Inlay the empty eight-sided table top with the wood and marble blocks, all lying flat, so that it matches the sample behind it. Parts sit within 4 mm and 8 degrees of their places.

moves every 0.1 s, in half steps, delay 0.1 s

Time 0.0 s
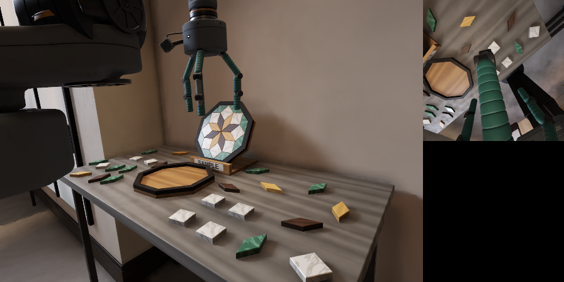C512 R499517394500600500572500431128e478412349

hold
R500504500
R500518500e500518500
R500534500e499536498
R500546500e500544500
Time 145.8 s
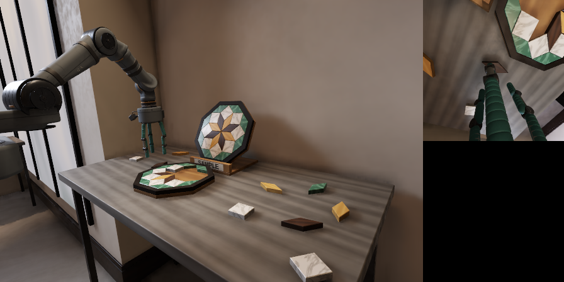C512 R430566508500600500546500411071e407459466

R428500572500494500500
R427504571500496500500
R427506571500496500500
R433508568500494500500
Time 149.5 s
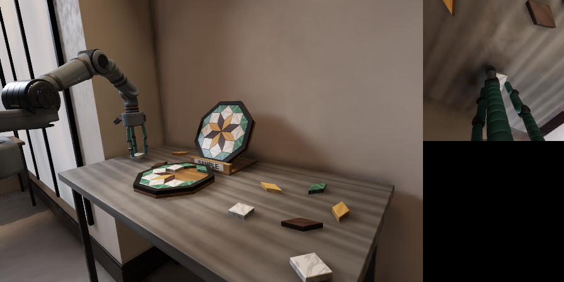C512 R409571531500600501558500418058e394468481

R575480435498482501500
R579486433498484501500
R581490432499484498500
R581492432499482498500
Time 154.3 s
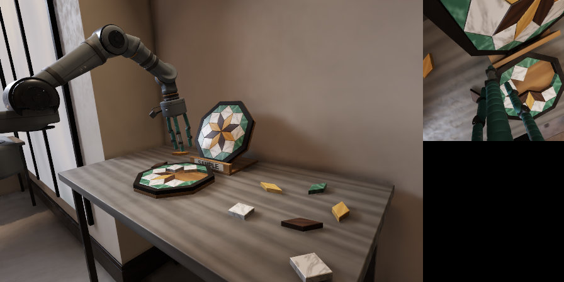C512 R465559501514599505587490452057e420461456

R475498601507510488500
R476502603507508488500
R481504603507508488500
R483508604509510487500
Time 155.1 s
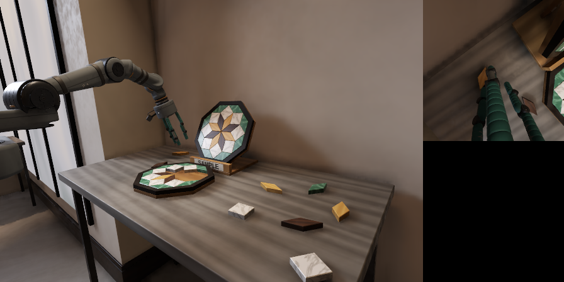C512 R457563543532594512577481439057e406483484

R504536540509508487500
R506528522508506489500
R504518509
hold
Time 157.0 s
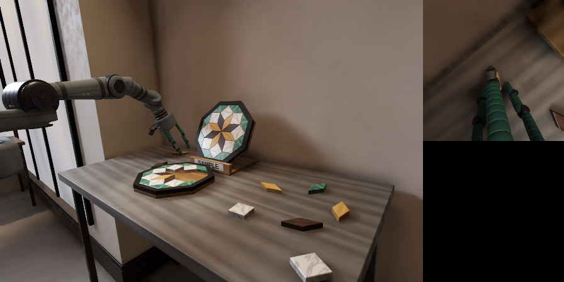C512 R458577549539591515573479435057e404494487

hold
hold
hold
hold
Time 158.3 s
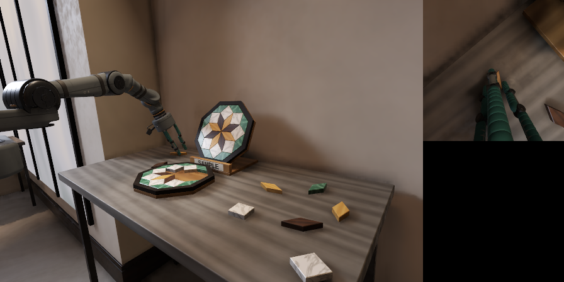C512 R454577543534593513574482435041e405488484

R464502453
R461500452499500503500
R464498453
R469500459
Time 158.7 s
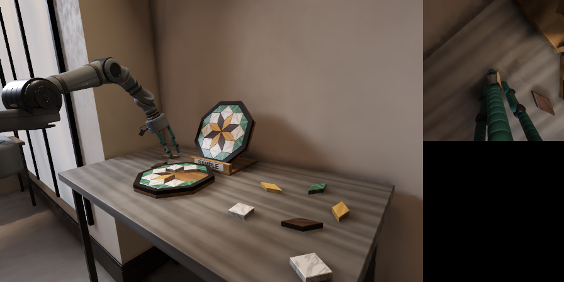C512 R446577533533594512574483435041e404477477

R476502469
R488500484
R496500495
hold
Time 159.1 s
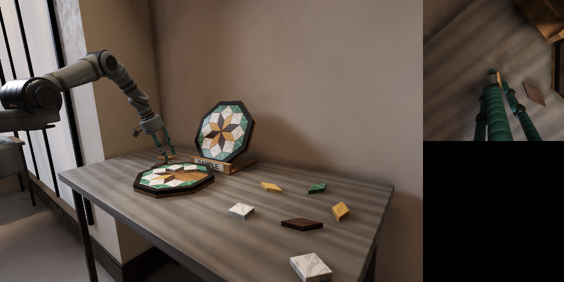C512 R443577529532594512574483435041e403473475

hold
R500500500500500500515
hold
hold
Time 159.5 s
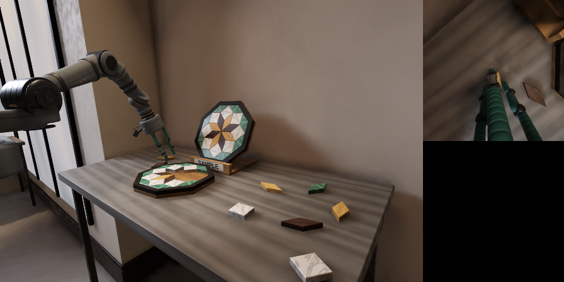C512 R443577529532594512574483435047e403473475

hold
hold
hold
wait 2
R500496500498500501500
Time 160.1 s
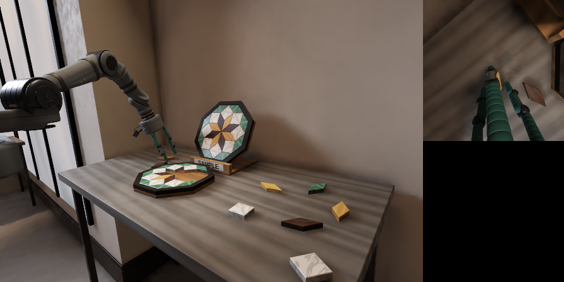C512 R443577529532594512574483435056e403473475

R500490500497498504500
R499484498493496512500
R498482496490492520500
R496482497490490525500
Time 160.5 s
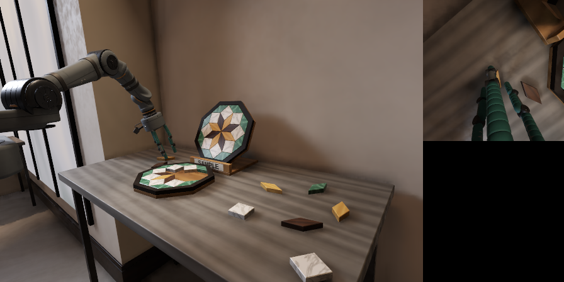C512 R443574529524597508578486438056e405473475

R495482498490490525500
R491486500490490525500
R487494500489490523500
R491502500493492517500
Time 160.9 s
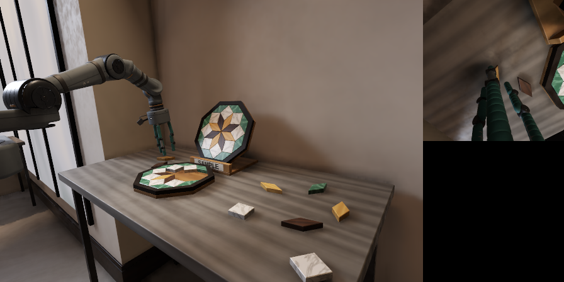C512 R441571528505600501583497445056e410479478

R496504500496496511500
R499502498
hold
hold
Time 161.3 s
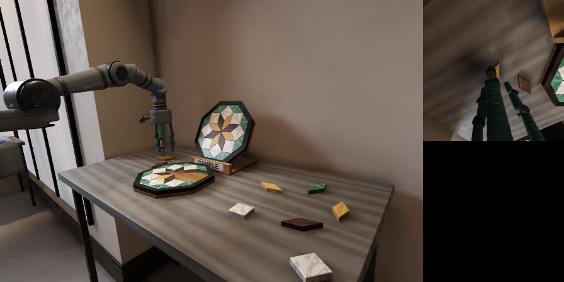C512 R440571528500600500585500447056e411482479

hold
hold
R500514500
R501526502500502500500
R501530502
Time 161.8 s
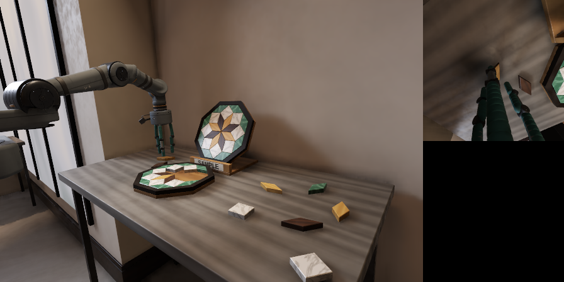C512 R440574528500600500584500446056e411484480

R501522502
R500512500
hold
hold
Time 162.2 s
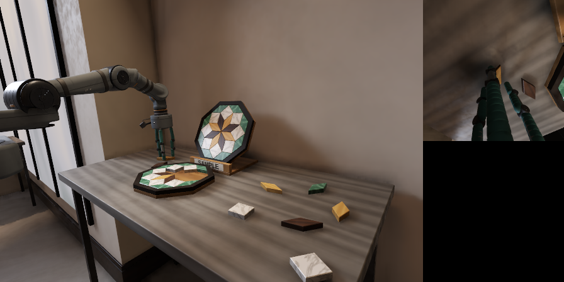C512 R440577529500600500584500446056e411486480

hold
R500502500500500500482
hold
hold
hold
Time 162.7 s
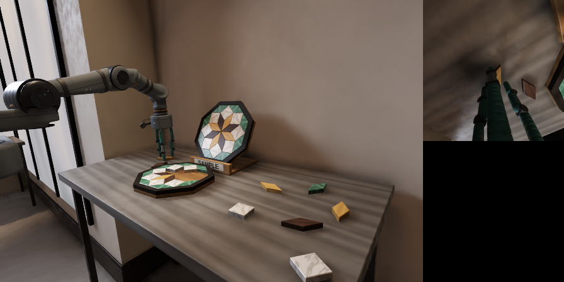C512 R440578529500600500584500446043e411486480

hold
hold
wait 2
R501484497500502500500
R504470489500506500500
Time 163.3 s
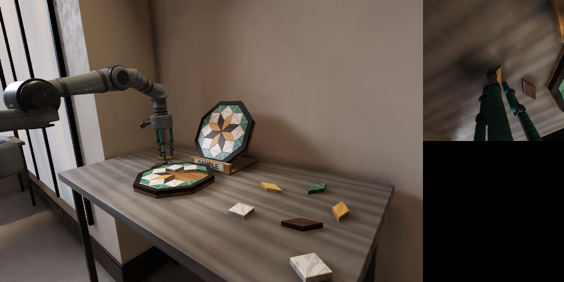C512 R440577528500600500584500446041e411485480

R509462467500518500500
R513462445501530502500
R519468424499534503500
R523476414499534503500
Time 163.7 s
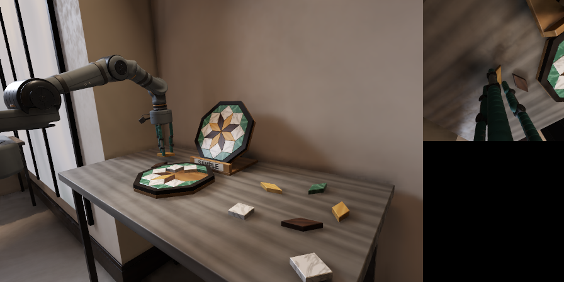C512 R443569520500600501574500433041e414472471

R523484409499534503500
R524490406498536501500
R525494406498536501500
R524496406498534501500
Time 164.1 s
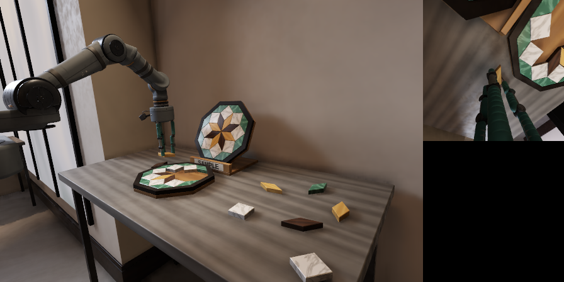C512 R448566500500600501553500416041e418460458

R525498408498534501500
R523500409498534501500
R523502414500534500500
R522504421500534500500
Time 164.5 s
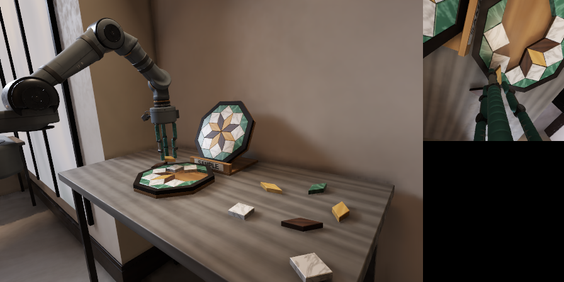C512 R453566480500600500530500405041e422454445

R516508437499534503500
R513512454498532501500
R509512473498524501500e509504482
R503508488500516500500
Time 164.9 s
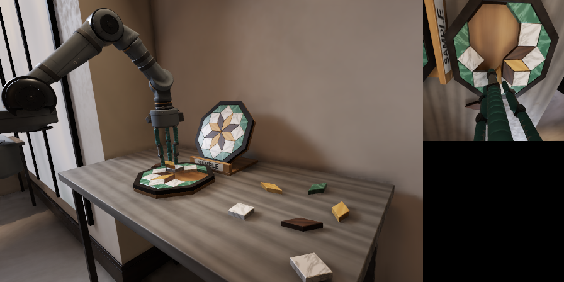C512 R457568467500600500505500400041e425453439

R500504496
R500502500
hold
hold
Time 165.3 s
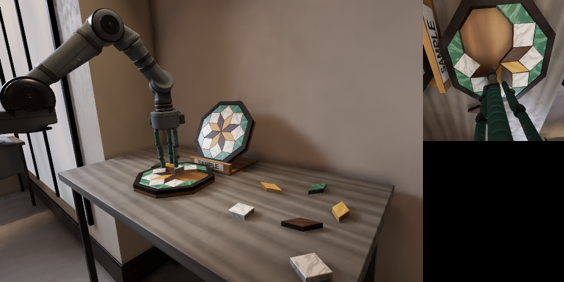C512 R457569467500600501501501400041e425453438

hold
R498506501
R498510501500498500500
R498512501
R500512500
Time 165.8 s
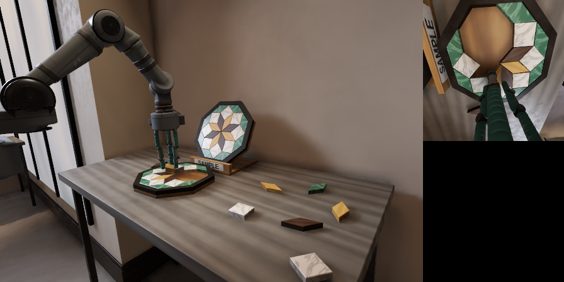C512 R457570467500600500501500400041e426454439

R500510500
R500508500
R500508500
R500508500
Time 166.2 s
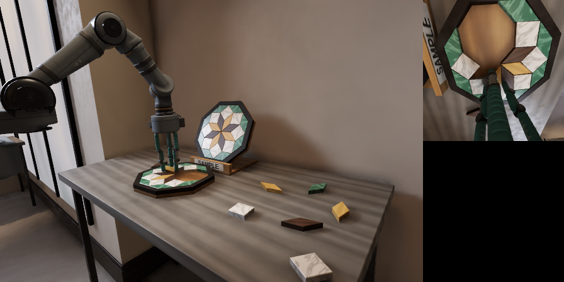C512 R456572467500600501501501400041e427455440

hold
hold
R500500500500500500515
R500500500500500500509
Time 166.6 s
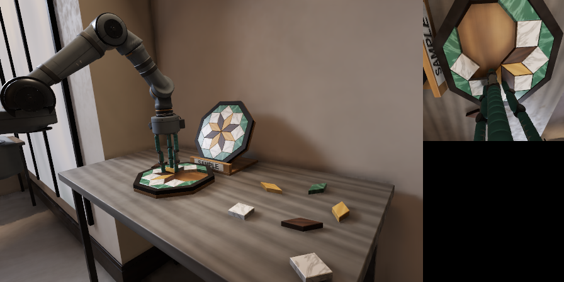C512 R456573467500600501501501400042e427456440

hold
hold
hold
hold
R498488505500500500506
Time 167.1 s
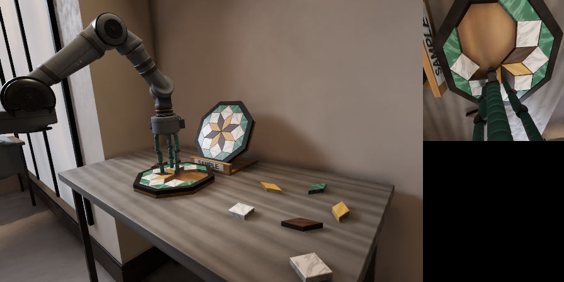C512 R456573467500600500501500400050e427456440

R493474512500502500500
R483470530500506500500
R473476551500508500500
R463484567498508501500
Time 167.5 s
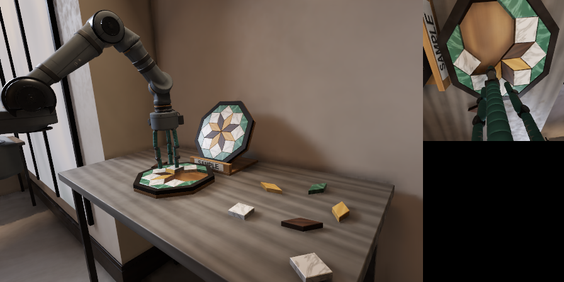C512 R454568471500600501498501400056e423453442

R459490575498508501500
R459496575499508498500
R459502575500510500500
R461506572500510500500
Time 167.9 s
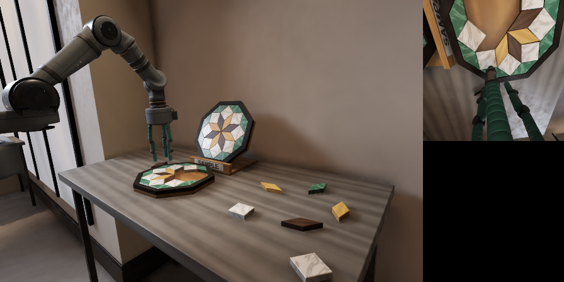C512 R445566487500600499492499400056e416455454

R467510565502508499500
R472516549502508499500
R481518534500508500500
R492516520500506500500
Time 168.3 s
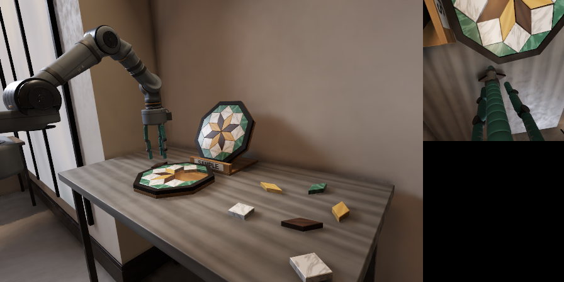C512 R438569500500600499485499401056e412459462

R497514508
hold
R500500500502500499500
R500500500
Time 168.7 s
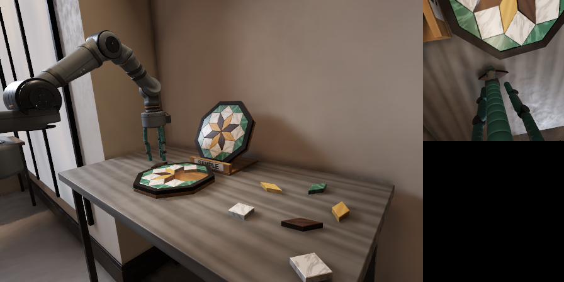C512 R438571502500600499483499401056e412460463

hold
hold
hold
R499512498
R499526498
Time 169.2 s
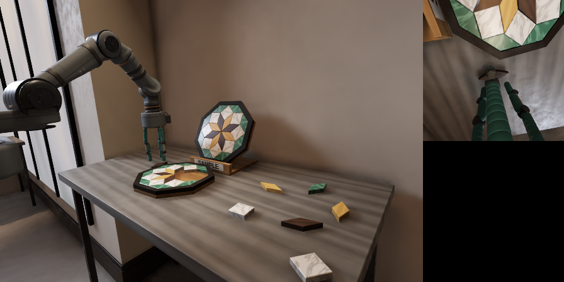C512 R438572502500600500483500401056e412461463

R499530498
R500522500501500502500
R498512501
hold
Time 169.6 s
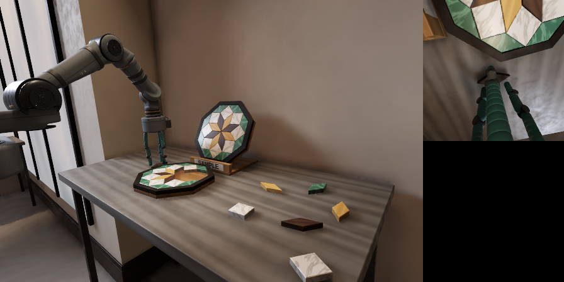C512 R437577501499600500483500401056e414464465

hold
hold
R502500499500500500482
R502502499
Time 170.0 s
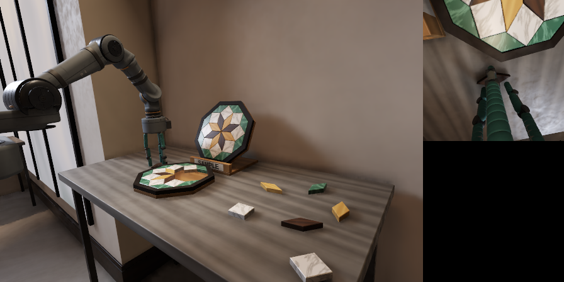C512 R437577501499600500483500401055e414464465

hold
hold
hold
hold
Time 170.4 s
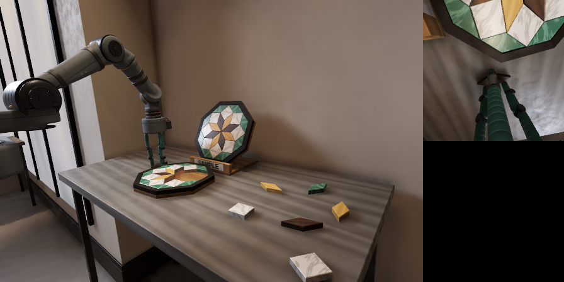C512 R437578501499600500483500401041e414464465

hold
R500482500500498500500
R501464497500496500500
R511454481500490500500
R527452465500482500500
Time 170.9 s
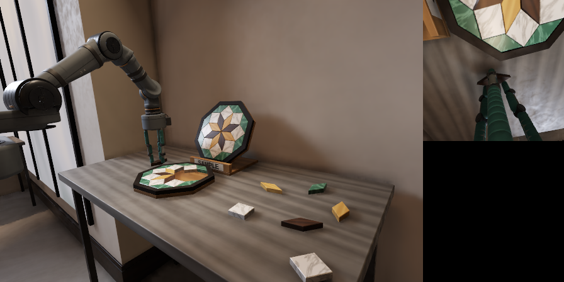C512 R438571500500600500487500401041e413460462

R546464444500480500500
R558480427498480501500
R564492420500480500500
R564498420500478500500
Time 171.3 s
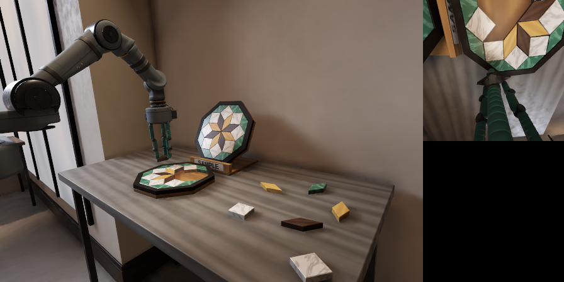C512 R450566486500600501503501400041e419455450

R559502425497480499500
R554504432497480499500
R543510446499480498500
R532512460499480498500
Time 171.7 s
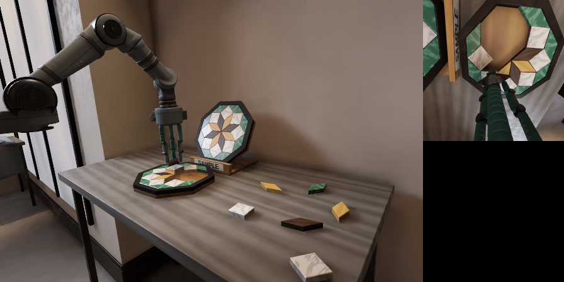C512 R462567471500600500519500402041e427455441

R519512475500486500500
R508512489500492500500
hold
R500502500
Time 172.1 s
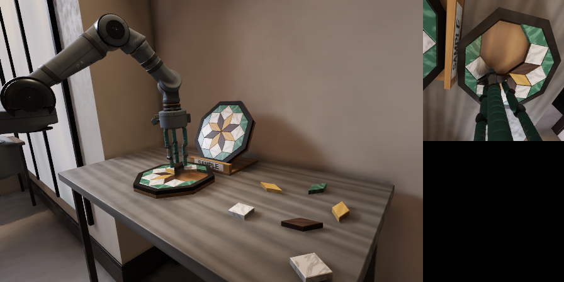C512 R464569468500600500526500404041e429457439

hold
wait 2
R500504500500498500500
R500508500
R503512501
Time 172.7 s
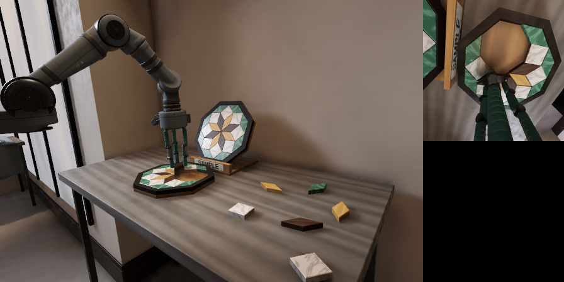C512 R464570468500600500527500404041e429457439

R503512501
R500510500
R500506500
R500508500
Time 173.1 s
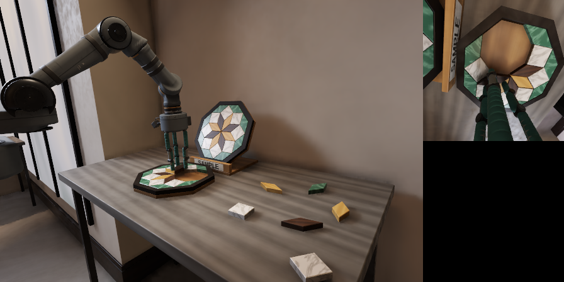C512 R464572468500600500527500404041e430459440

R503508501
hold
R500500500
hold
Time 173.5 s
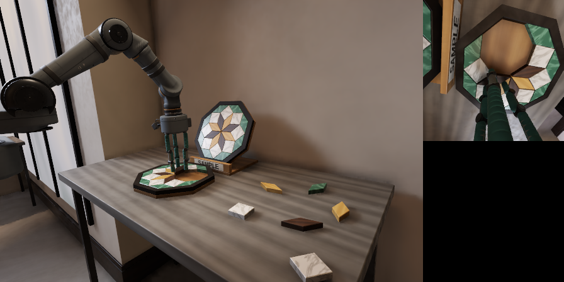C512 R465573468500600500527500404041e430459440

hold
R500500500500500500514
R500500500500500500509
hold
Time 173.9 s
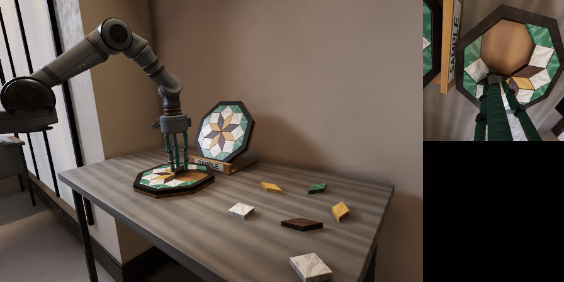C512 R464573468500600500527500404045e430459440

hold
hold
hold
R502482504500498500506
R503466512501494497500
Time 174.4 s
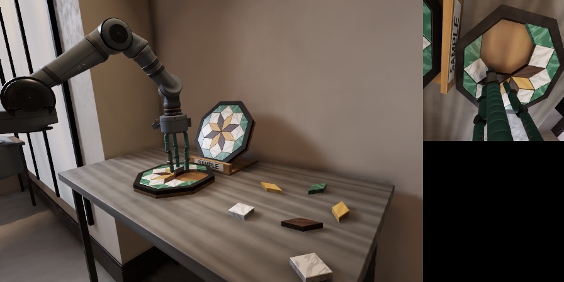C512 R464573468500600500527500404050e430458440

R511462537500482491500
R519468562498472487500
R520486568498468486500
R517502554498468486500
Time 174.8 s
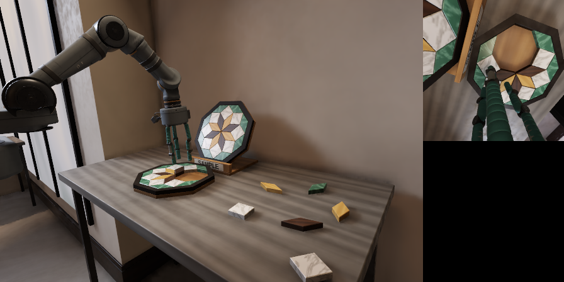C512 R468565477507600501542498409056e426458445

R512510530497476490500
R506510513499486494500
R503508505
hold
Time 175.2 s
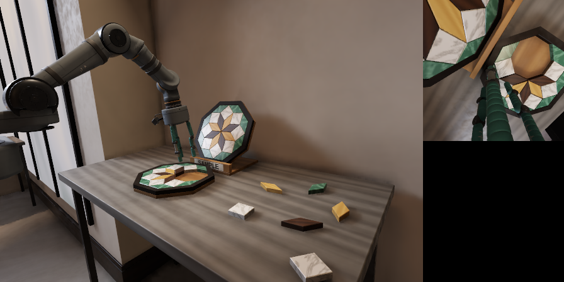C512 R470567483513599501555493417056e425460449

hold
hold
B500498500
B500492500
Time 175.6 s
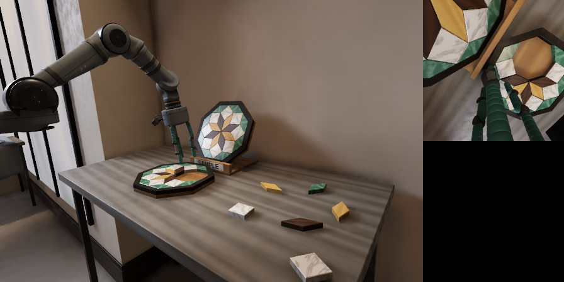C512 R470567483514599501555493417056e426460448

B500484500
B500475500
B500467500
B501460500
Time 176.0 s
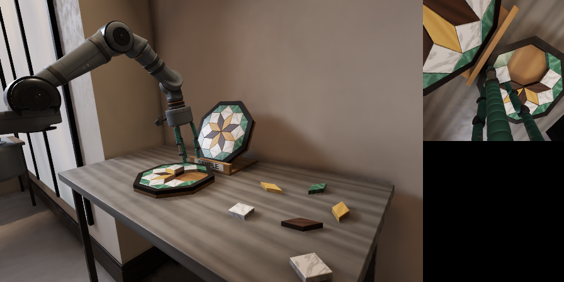C512 R477567476514599501555493417056e433460442

B501454500
B500448500
B501442500
B501438500
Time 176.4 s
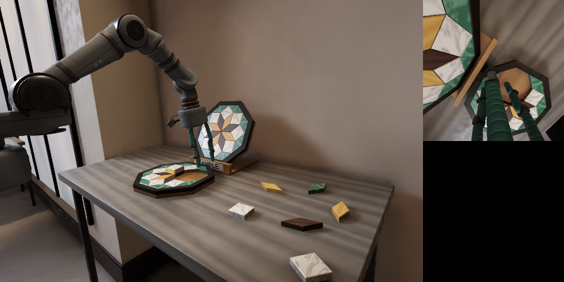C512 R493567461514599501555493417056e449460426

B501435500
B501432500
B501430500
B501430500
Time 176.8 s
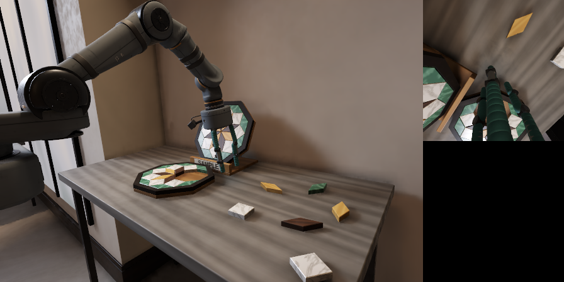C512 R515567441514599501555493417056e471460406

B501430500
B501432500
B501435500
B501438500
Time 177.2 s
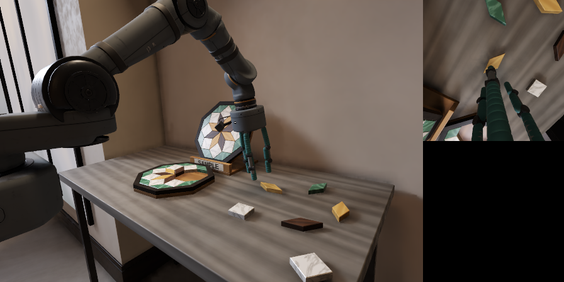C512 R537567420513599501555494417056e493460386

B500442500
B500447500
B501453500
B501460500
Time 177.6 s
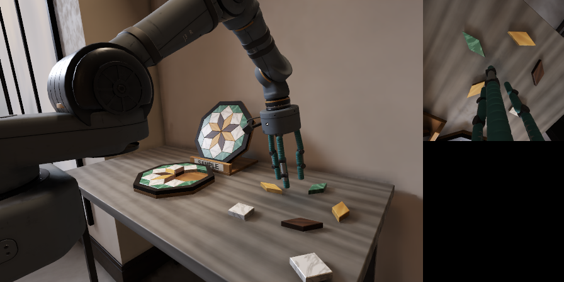C512 R555567404513599501555494417056e510460369

B500468500
B500475500
B501483500
B500492500
